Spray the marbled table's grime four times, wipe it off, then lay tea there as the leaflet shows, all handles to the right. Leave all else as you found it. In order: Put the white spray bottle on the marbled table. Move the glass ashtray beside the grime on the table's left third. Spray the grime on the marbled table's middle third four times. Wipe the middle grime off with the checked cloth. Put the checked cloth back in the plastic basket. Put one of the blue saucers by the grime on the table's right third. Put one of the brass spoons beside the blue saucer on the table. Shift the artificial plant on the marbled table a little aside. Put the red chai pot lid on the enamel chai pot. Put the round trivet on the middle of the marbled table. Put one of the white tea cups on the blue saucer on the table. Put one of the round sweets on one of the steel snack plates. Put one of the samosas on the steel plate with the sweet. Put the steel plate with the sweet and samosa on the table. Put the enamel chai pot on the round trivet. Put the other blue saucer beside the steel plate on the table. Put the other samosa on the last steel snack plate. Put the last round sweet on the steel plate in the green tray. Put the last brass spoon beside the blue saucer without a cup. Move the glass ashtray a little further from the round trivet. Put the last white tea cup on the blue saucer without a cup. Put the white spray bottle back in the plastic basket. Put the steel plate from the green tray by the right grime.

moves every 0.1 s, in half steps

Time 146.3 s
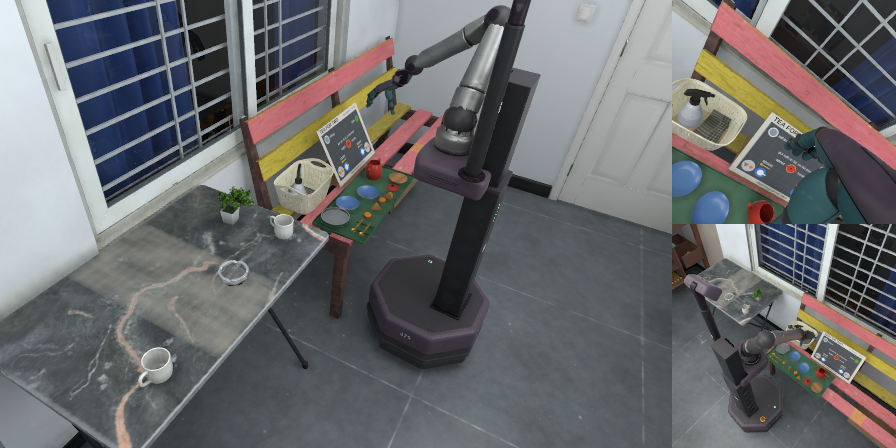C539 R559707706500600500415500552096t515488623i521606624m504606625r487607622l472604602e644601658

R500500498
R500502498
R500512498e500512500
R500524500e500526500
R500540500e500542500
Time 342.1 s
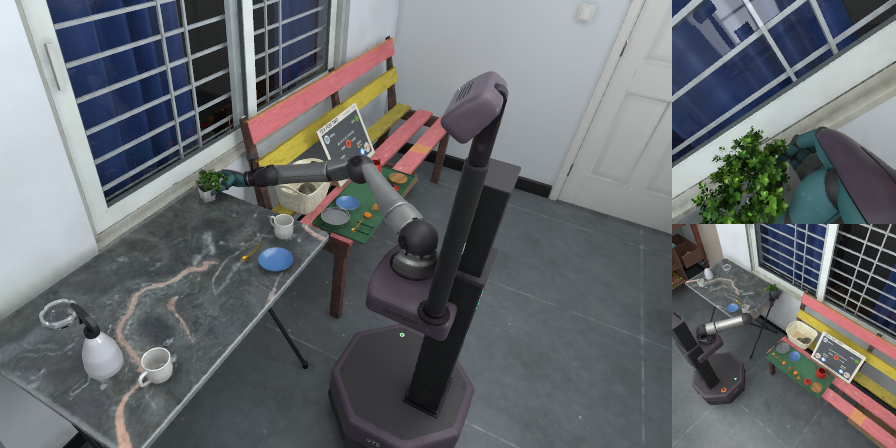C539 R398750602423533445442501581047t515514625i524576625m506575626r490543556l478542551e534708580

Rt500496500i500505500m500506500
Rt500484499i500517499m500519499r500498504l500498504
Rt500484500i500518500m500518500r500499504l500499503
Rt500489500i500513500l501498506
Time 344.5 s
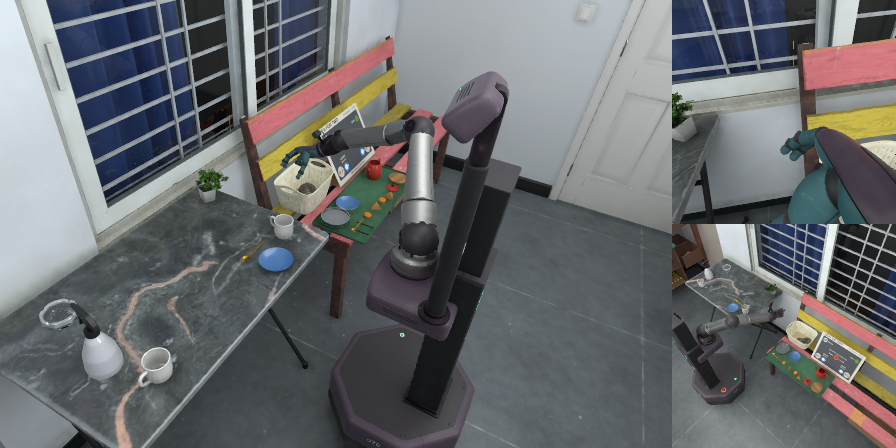C539 R474742629449577461439498579083t515498625i524596625m506596626r490540566l479539560e575667575

R639494530523496470500
R639496530523496470500
R639496530523496470500
R639496530522496472500
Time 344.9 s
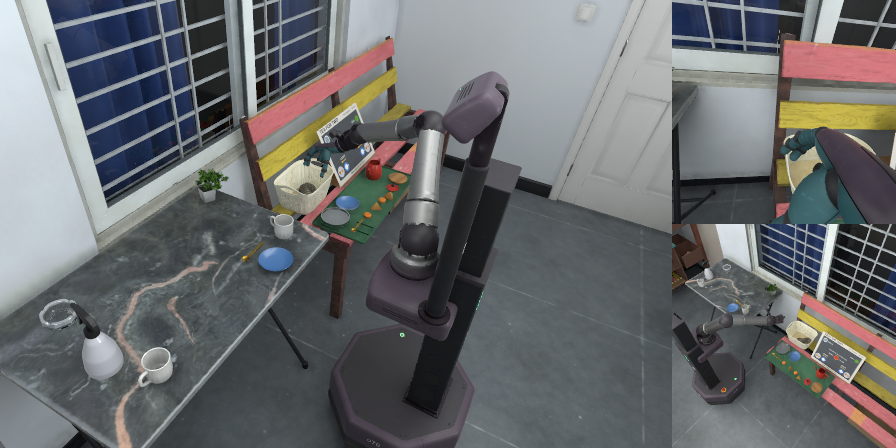C539 R496742635462588471437498577083t515498625i524596625m506596626r490540566l479539560e582659568

R640494533522498472500
R639496530523498470500
R638496532523498470500
R639496530523496470500
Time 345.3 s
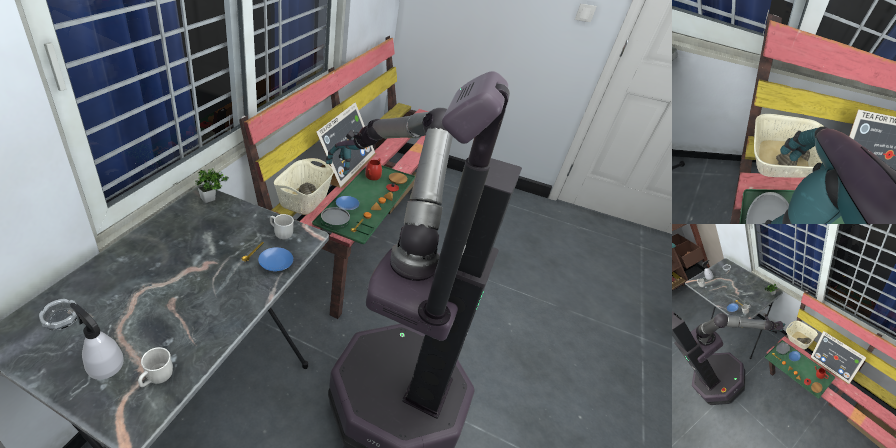C539 R518742640477596482436499577083t515498625i524596625m506596626r490540566l479539560e587654562

R639496530523496470500
R639496530523496470500
R633496529522496472500
R617498526520498476500
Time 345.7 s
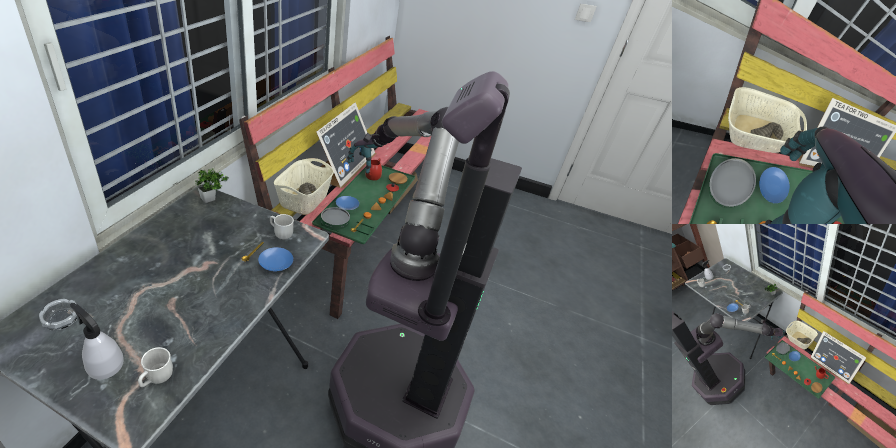C539 R540742646492600494434500575083t515498625i524596625m506596626r490540566l479539560e591651557

R594498520516498481500
R561498513
R532498505506500493500
hold
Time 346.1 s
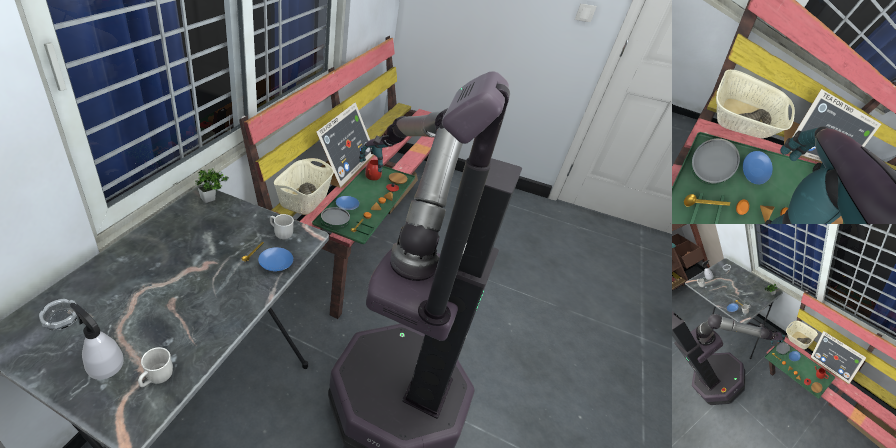C539 R550742648499600499434500575083t515498625i524596625m506596626r490540566l479539560e594650555

hold
hold
B500499500
B500494500
B500485500
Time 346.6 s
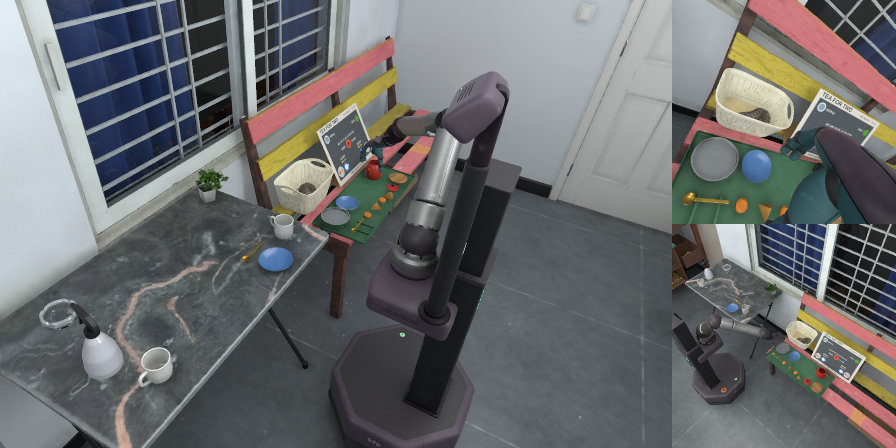C539 R551742648499600500434500575083t515498625i524596625m506596626r490540566l479539560e594650556

B500474500
B500464500
B500455501
B500447501
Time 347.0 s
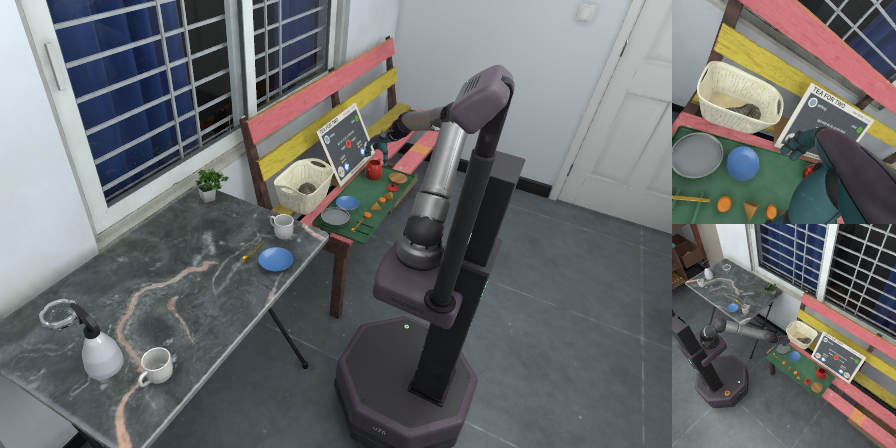C539 R557742662500600500434500575083t515498625i524596625m506596626r490540566l479539560e601650568

B500441500
B500437500
B500434500
B499433501
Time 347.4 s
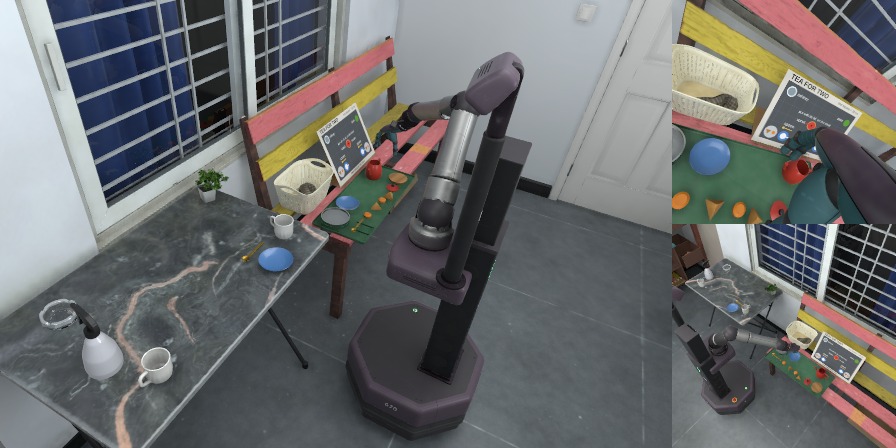C539 R568742682499600500434500575083t515498625i524596625m506596626r490540566l479539560e614650592

B499434501
B500436500
B500440500
B500446500
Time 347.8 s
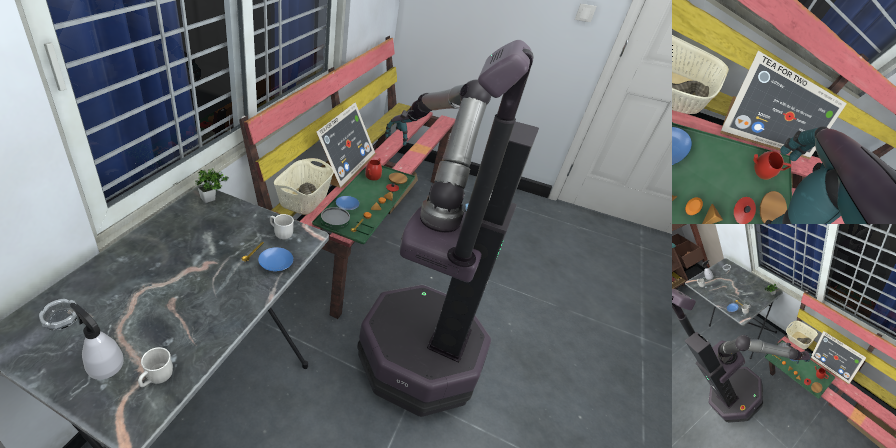C539 R583742710499600499434500575083t515498625i524596625m506596626r490540566l479539560e627650617

B500454501
B500463500
B500472500
B500482500
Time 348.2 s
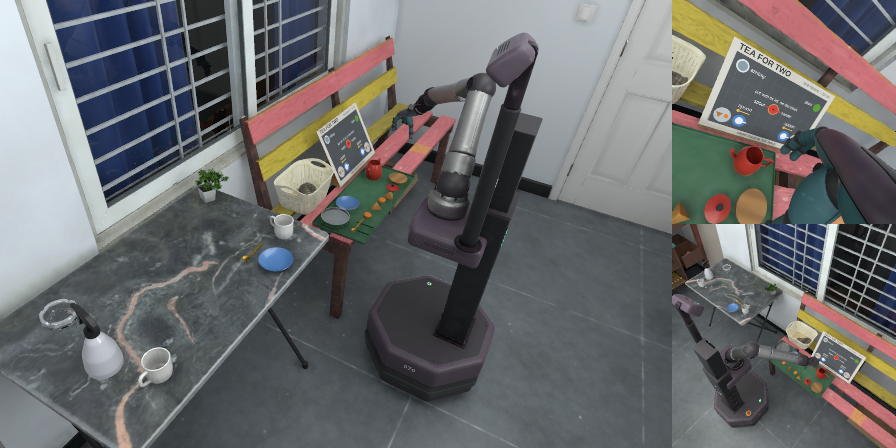C539 R590742724499600499433500575083t515498625i524596625m506596626r490540566l479539560e635649632

hold
hold
hold
hold
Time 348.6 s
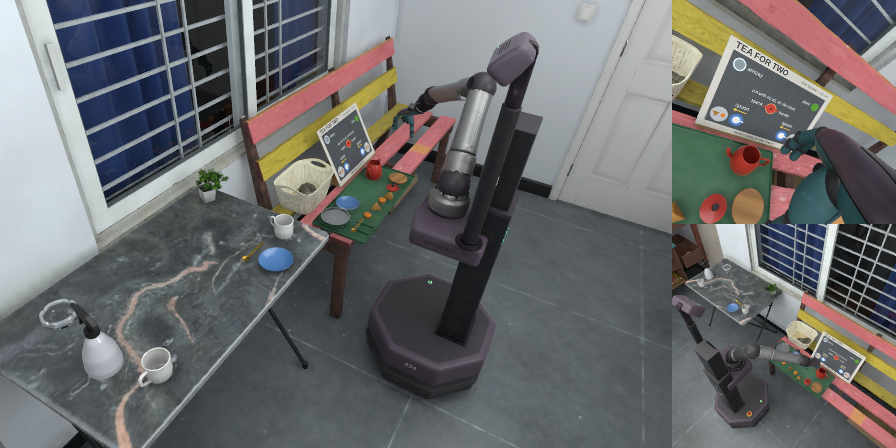C539 R592742726499600500433500575083t515498625i524596625m506596626r490540566l479539560e635649633

hold
hold
hold
R499522496t500505500i500494500m500494500
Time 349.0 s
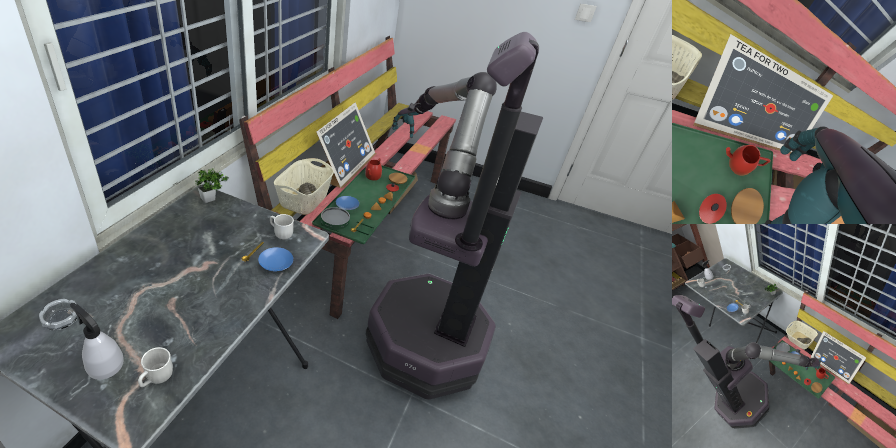C539 R592742727499600500433500575083t515498625i524596625m506596626r490540566l479539560e636650633

R499548496t500511500i500488500m500488500
R499584496t500511500i500488500m500488500
R497608495t500510500i500488500m500488500
R497624493t500510500i500488500m500488500
